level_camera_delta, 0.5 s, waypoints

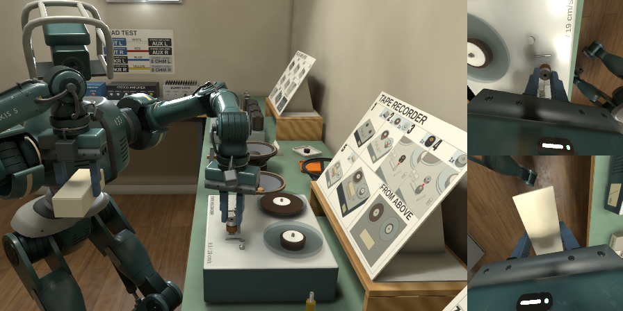R -299 331 672, 0 100 0, 100 0 3, 51. L 1 425 732, 0 100 0, -96 0 27, 22. Base. Camera 561, 0 35 93, 100 -1 0

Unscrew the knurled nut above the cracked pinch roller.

R500500500500500500490 L500499501500373500479 B500500500
